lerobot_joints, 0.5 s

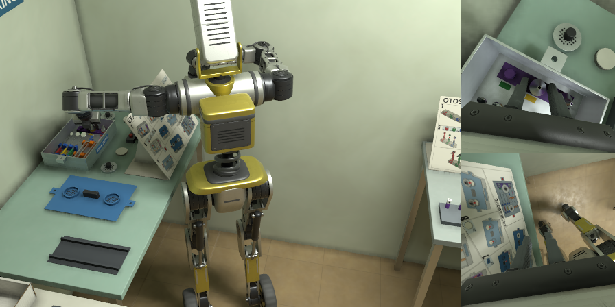R joints 86 8 -83 111 -92 97 -53, 300 40 1021, 0 0 -100, -40 -92 0, 26. L joints 83 72 -117 75 -72 27 -18, 504 496 856, 50 -9 -86, -19 -98 0, 37. Torso joints 462. Base. Camera -1438 293 2105, 78 -17 -61, -23 -97 -1
{"right_j1.pos": 85.6, "right_j2.pos": 7.8, "right_j3.pos": -83.5, "right_j4.pos": 111.4, "right_j5.pos": -91.9, "right_j6.pos": 97.1, "right_j7.pos": -53.1, "right_grip.pos": 23, "left_j1.pos": 82.7, "left_j2.pos": 71.7, "left_j3.pos": -117.3, "left_j4.pos": 74.5, "left_j5.pos": -71.8, "left_j6.pos": 26.8, "left_j7.pos": -18.0, "left_grip.pos": 34, "t1.pos": 462.0, "forward.pos": 0.0, "left.pos": 0.0, "turn_left.pos": 0.0}

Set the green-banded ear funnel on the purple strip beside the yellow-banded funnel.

{"right_j1.pos": 85.6, "right_j2.pos": 7.9, "right_j3.pos": -83.5, "right_j4.pos": 111.4, "right_j5.pos": -91.9, "right_j6.pos": 97.1, "right_j7.pos": -53.1, "right_grip.pos": 23, "left_j1.pos": 91.3, "left_j2.pos": 75.6, "left_j3.pos": -115.9, "left_j4.pos": 80.9, "left_j5.pos": -79.2, "left_j6.pos": 36.5, "left_j7.pos": -12.2, "left_grip.pos": 34, "t1.pos": 462.0, "forward.pos": -0.1, "left.pos": 0.0, "turn_left.pos": 0.0}
